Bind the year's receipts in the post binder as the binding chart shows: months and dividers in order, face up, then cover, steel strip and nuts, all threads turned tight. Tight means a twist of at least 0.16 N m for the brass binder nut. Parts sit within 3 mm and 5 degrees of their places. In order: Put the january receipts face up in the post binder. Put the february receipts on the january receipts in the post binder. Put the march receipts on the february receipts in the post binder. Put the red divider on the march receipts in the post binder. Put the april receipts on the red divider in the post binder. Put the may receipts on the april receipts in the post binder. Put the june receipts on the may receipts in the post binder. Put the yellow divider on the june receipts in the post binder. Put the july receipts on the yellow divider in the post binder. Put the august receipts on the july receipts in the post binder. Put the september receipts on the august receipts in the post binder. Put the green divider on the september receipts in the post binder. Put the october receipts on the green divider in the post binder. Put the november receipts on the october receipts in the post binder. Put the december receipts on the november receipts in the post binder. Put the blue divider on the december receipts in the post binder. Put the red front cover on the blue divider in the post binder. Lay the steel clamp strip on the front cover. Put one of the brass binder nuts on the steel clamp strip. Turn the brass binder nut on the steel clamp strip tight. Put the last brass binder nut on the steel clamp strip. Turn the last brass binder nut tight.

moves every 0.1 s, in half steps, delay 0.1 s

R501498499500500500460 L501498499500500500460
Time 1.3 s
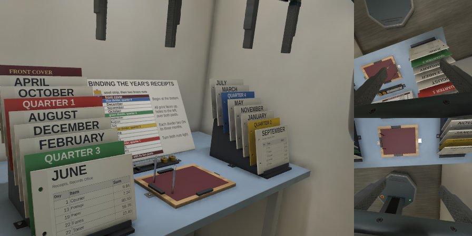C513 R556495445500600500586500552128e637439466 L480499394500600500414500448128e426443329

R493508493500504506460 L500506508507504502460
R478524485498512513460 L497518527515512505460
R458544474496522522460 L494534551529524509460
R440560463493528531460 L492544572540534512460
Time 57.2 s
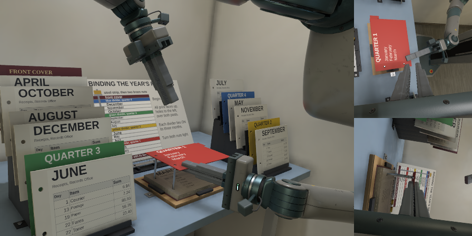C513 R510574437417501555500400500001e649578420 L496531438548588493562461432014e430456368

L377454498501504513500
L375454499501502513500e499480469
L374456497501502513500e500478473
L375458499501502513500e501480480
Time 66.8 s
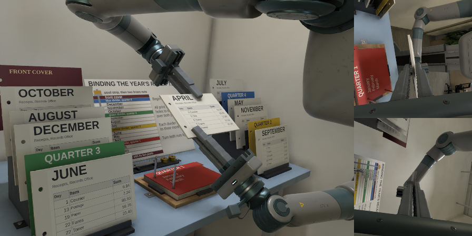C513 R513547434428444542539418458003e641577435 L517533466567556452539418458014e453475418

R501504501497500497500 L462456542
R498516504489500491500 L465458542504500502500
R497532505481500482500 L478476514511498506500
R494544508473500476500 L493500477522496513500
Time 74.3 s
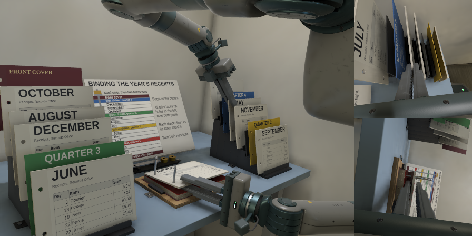C513 R511585437417501556499400500014e650577416 L554542517556579525566476428004e468470432

R533498489 L489426512
R539498487 L482402513
R542498487 L467392502
R539496487501500501500 L450400483e468446467
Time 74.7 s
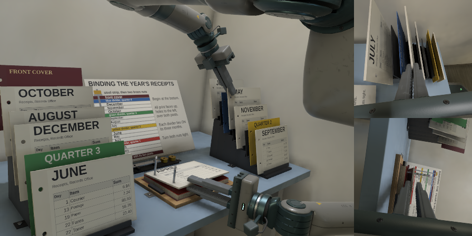C513 R516585436417501556499400500014e654577416 L552530519556579525565476428004e468465432

R526480487508500509500 L430430455
R513462488516500515500 L416460430
R505442488526500523500 L405484416
R501426486531500529500 L403492410
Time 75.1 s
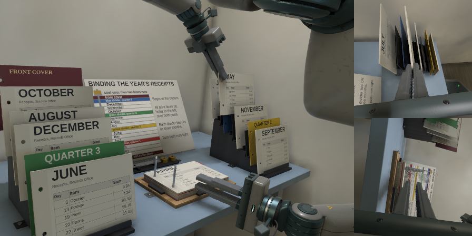C513 R520581434417493555505400495013e658576417 L540519511556579526566477428004e460457423

R501416486534500532500 L403494410
R502412485535498533500 L406496410e429506403
R505410485538500533500 L406496410e435504400
R507412483538500533500 L407498409497500497500e439508396
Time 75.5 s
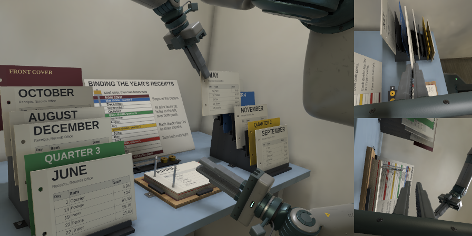C513 R520567432420468551522406476013e654576422 L523518496556579526566477428004e446457407

R505424485532500530500 L415504405492500491500
R505438488526498525500 L429514403484500485500
R503460492518498517500 L447522408476500479500
L466528415470502473500
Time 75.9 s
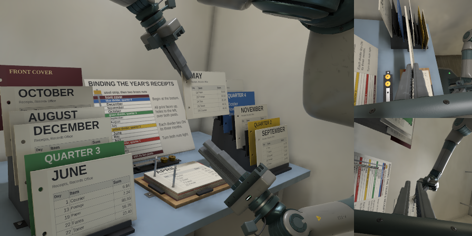C513 R521555430427447543537416460013e649577429 L508520480560577522565469430004e436460389

L477530421468502470500
L483532424466502468500
L481530425466500468500
L481530425465500470500
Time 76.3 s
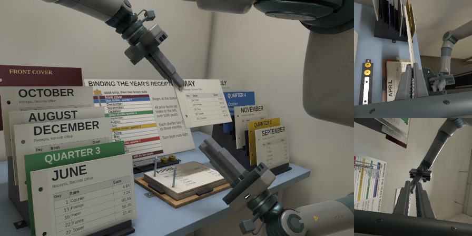C513 R521553429428444542539418457013e647577431 L503526465575566506555443439004e431471379

L480530424466500471500
R500496500 L481528428468500470500e494542473
R491490505 L484524437470500473500
R481480512 L486520448477500478500
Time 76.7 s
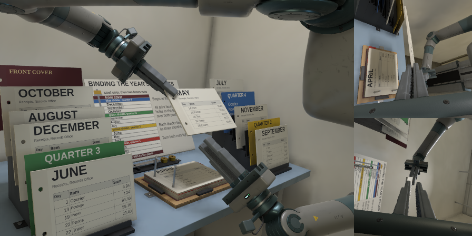C513 R520553429428444542539418458013e647577431 L499530454584554495545426451004e430477375

R474474518 L493512466485500486500
R471472521
R474476518
R479480513
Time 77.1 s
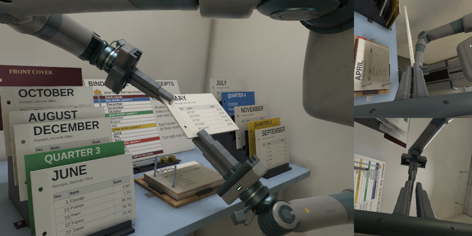C513 R516549433428444542539418457013e644577432 L498533448588547491539418457004e430481372

R488488508
hold
hold
hold
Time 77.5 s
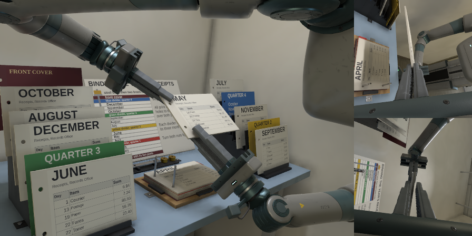C513 R513547434428444542539418458013e642577433 L498533448588547491539418458004e430481372

hold
hold
R504498499
L504496502
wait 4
R503498500500502500486
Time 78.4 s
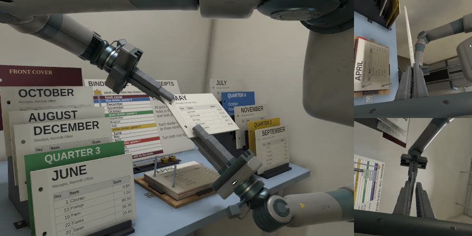C513 R513547434428444542539418458013e642577433 L498533449588547491539418458004e430481372

hold
hold
hold
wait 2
L503500500500500500510
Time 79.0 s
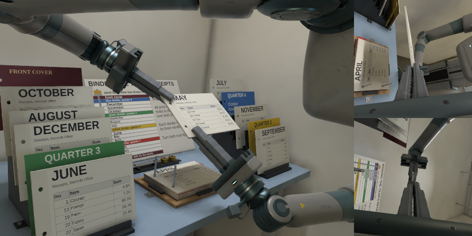C513 R513548434428444542539418457003e642577432 L498533449588546491539418457004e430481373

hold
hold
hold
L492486510
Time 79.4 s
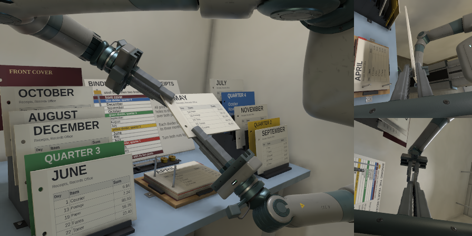C513 R513547434429444543538418457003e642577432 L498533449588546491538418457014e430482373

L474468528
R501506501497498497500 L464456543
R500516503489498491500 L465458542501500504500
R497532505481500482500 L486476523505504512500
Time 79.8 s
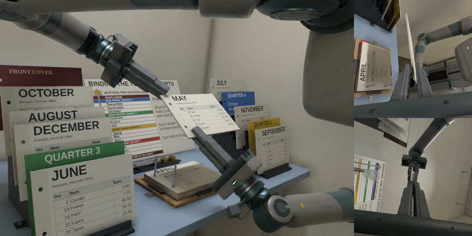C513 R513548434428446543538417459003e642577432 L493528454588546491539418457014e431480376

R495544507473500476500 L512498495510508523500
R494552508468500470500 L541516471515512532500
R495558510466500468500 L558528456518514538500e492458483
R497560508465500467500e525500438 L569534449519516542500
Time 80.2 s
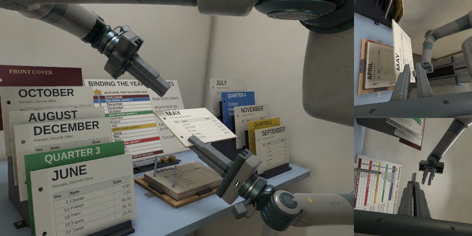C513 R512556436421465550525407473003e646577425 L496528453581558490547427451014e431476377

R495562507465502467500e518500439 L577538445519516542500
R495556507468500470500e510500442 L583540439518514541500
R497548505472500474500e504500453 L584540438519514539500
R500534503480500480500 L569530449515512532500
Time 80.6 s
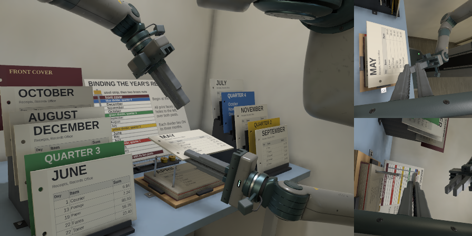C513 R511567437417491555506400493003e650577415 L508535443563577491558446439014e430468375

L544516468
hold
R500500500
L503498497500500500500
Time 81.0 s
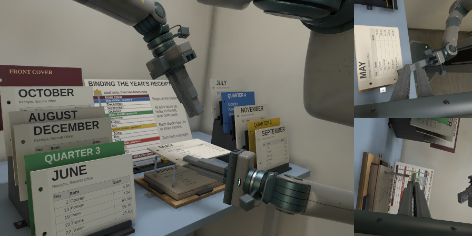C513 R510570437417500555500400500003e651577411 L515539438553584493561456434014e431464376

hold
hold
R502500496499500501500
R500504494 L500498497
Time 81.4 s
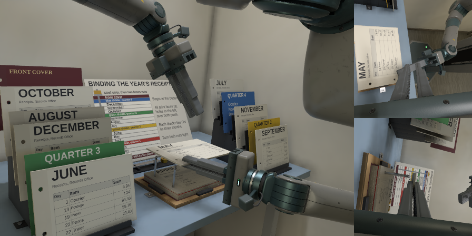C513 R510570437417500555500400500003e650577411 L515538438553584493561456434014e431463376

R499506496 L482498483501502504500
R500508497 L462500467501502507500
R501510499 L436500447502502511500
R501514499 L417500432502502514500
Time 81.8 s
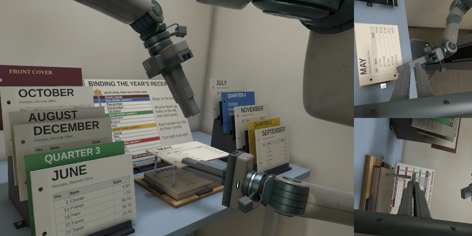C513 R510571437417500555500400501003e650577410 L511539435551586493561458433014e430463373

R501518499 L406502423503504516500e485490393
R501518499 L404504420502504517500e489492392
L404506420502504517500e495496392
L405510421501504516500e499502394
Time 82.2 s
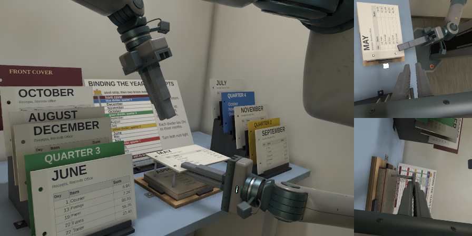C513 R510574437417500555500400501003e650577411 L495539422543590494563465431014e427462355

L405512421501504516500
L405516421501504516500
L405520421501504516500
L408522421501504513500
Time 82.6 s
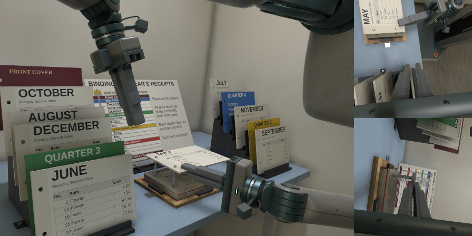C513 R510575437417500555500400501003e650578411 L478542409535593494565471430014e427463336

L419522430499502511500
L434520444500502508500
L459514467
hold
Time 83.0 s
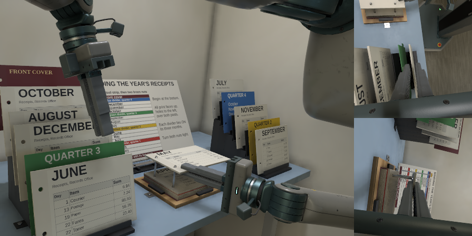C513 R510575437417500555500400501003e650578411 L465546397530595494565475429014e430467320

L496500496
L501498499500500503500
hold
hold
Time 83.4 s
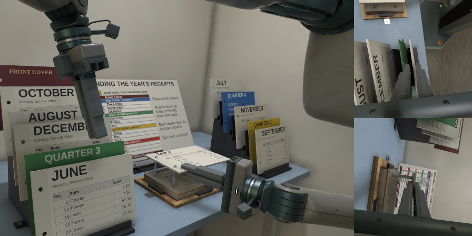C513 R510575437417500555500400501003e650578411 L463546396529596494566476429014e431468318

hold
R503516500 L506512497e500496506
R503532500 L509528495
R503544500 L510544491
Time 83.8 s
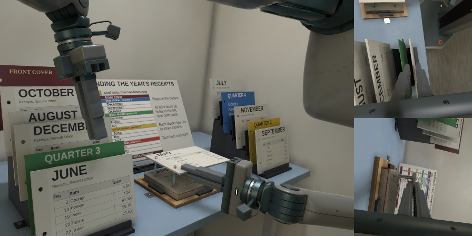C513 R510577437417500555500400501003e650578411 L464548396529596494566476429014e431467318

R501542499 L513552488
R501530499 L513554488
L512550489
L510542491
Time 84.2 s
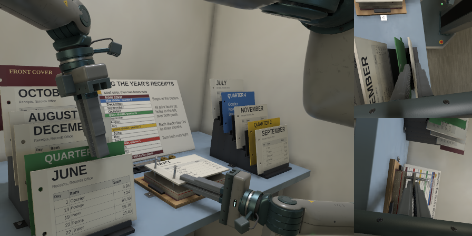C513 R510583437417500555500400501003e650578412 L465557394529596494566476429014e431469318

L509532492
L506520495
hold
hold
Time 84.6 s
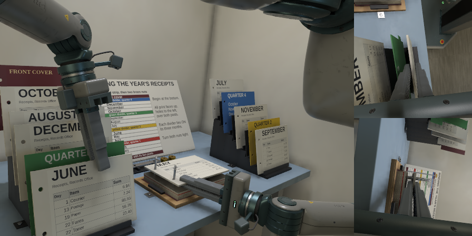C513 R510584437417500555500400501003e650578412 L466562393529596494566476429014e430471318

hold
hold
R503498500500500500510 L504498499500500500486
hold
hold
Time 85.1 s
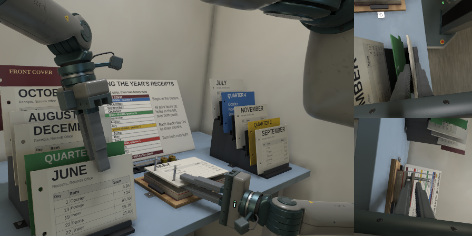C513 R510584437417501555500400501014e650578412 L466562393529596494566476429004e430472318

hold
R509498498 L500488500
R519498494 L497470505
R528498489 L491440511
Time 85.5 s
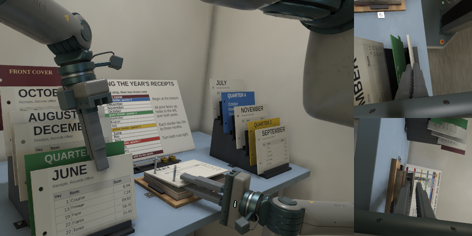C513 R510584437417501555500400501014e650578412 L466562393529596494566476428004e431472318

R536498486 L488406516
R539498487 L486382523e500464503
R542498487 L488370529e498456513
R535488488504500504500 L510382544
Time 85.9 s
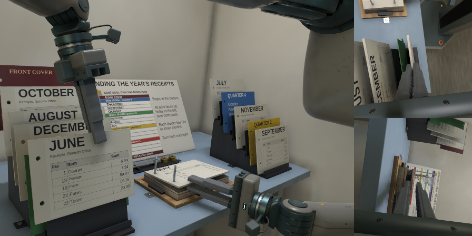C513 R517583434417501555500400501014e656576411 L463543397529596495566476429004e431466318

R523474490512500511500 L542410565
R510452491522500518500 L571438582
R506434492528500526500 L588458593e485462621
R506422492534500532500 L598470595e492458628
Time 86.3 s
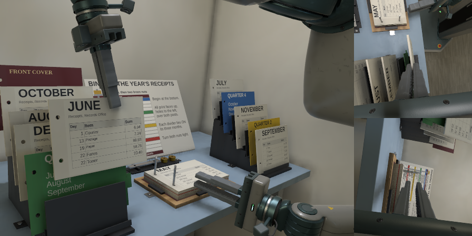C513 R519579433417491555506400493013e658576413 L470531408528596494566476429004e429461328

R506416489535500533500 L601474595
R508414488536500535500 L603474593
R509414486538500533500 L601474595
R509420486537500532500 L600476596499500496500e523472643
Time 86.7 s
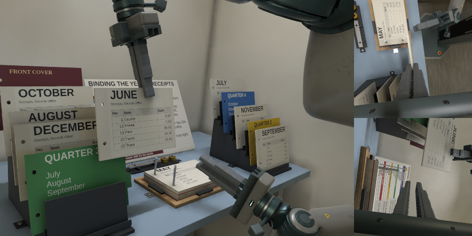C513 R520565431421465551525407473013e654577420 L487527424528596494566476429004e428454351

R508432488530500527500 L598482597493500493500e530476645
R506450492522498521500 L588492593487500485500e534494636
R505472493 L571506582477500478500
L554516572472500472500
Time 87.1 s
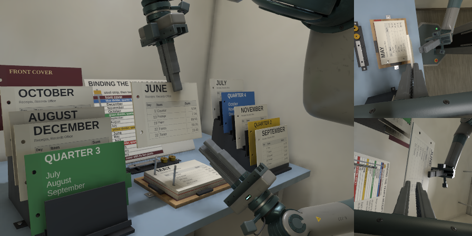C513 R521554430428446543538417459013e649577427 L502525440533593488564468430004e433450376

L543520566468500470500
L540520563466498468500
L540520563466498468500
R503498500 L540518563466500468500
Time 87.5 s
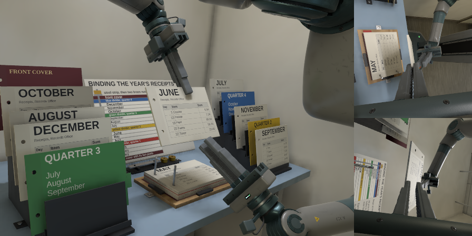C513 R521553429428445542539418458013e648577428 L509528452550582471556444439004e438458394

L540518563466500468500
R497494503 L538516557469500471500
R487486509 L533514551473500476500
R475476514 L524510535481500482500
